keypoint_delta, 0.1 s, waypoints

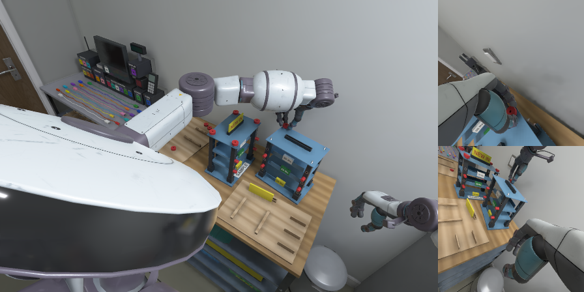R 523 694 414, 0 100 1, -3 -1 100, 31, tips 22 32 153, 33 84 154, 9 83 154. L 342 621 848, 0 100 0, 53 0 -85, 18, tips 22 -39 153, 34 -76 155, 9 -78 154. Base. Camera 890, 3 67 74, 100 -5 0

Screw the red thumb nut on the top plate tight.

R499500500500500506501499497t500500500i500500500m500500500 L498500501480499508523500491t501486496i499507498m500506498 B500500501
